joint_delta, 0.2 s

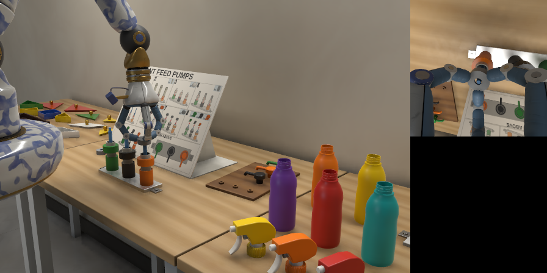R joints -21 31 -30 126 12 29 -83, 409 -73 126, -5 -15 -99, 41 90 -16, 28, tips 0 -22 132, 20 10 132, -18 10 131. Torso joints 585. Base. Camera -228 -953 435, 67 69 -27, 72 -70 -1

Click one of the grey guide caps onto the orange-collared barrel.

R521528525501516468490485t500507496i489493493m510497494 B500500500
